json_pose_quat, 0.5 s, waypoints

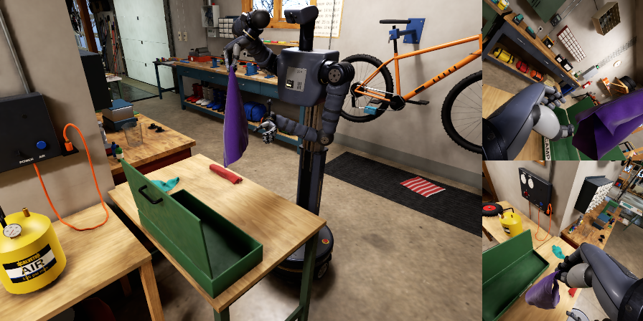R 580 23 708, 31 16 -94, 32 -94 -5, 0, tips 16 42 125, 23 52 126, 4 49 125, -13 47 122, -28 49 109. L 441 54 396, 100 3 -5, 4 -100 5, 48, tips 15 -16 125, 21 -78 125, 4 -78 125, -13 -79 122, -28 -80 109. Base. Camera 1371 953 926, -59 -66 -46, -74 68 -2
{"right": {"position": [0.580, 0.023, 0.708], "rotation": [0.053, -0.972, -0.158, -0.167], "gripper": 0.000, "thumb": [0.016, 0.042, 0.125], "index": [0.023, 0.052, 0.126], "middle": [0.004, 0.049, 0.125], "ring": [-0.013, 0.047, 0.122], "little": [-0.028, 0.049, 0.109]}, "left": {"position": [0.441, 0.054, 0.396], "rotation": [0.006, 0.724, 0.030, 0.689], "gripper": 0.048, "thumb": [0.015, -0.016, 0.125], "index": [0.021, -0.078, 0.125], "middle": [0.004, -0.078, 0.125], "ring": [-0.013, -0.079, 0.122], "little": [-0.028, -0.080, 0.109]}, "base": [0.000, 0.000, 0.000]}

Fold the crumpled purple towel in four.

{"right": {"position": [0.581, 0.023, 0.708], "rotation": [0.054, -0.971, -0.161, -0.166], "thumb": [0.019, 0.075, 0.108], "index": [0.019, 0.032, 0.117], "middle": [0.005, 0.041, 0.121], "ring": [-0.013, 0.048, 0.122]}, "left": {"position": [0.496, 0.053, 0.400], "rotation": [0.006, 0.726, 0.024, 0.687], "index": [0.021, -0.079, 0.125], "little": [-0.028, -0.082, 0.110]}}
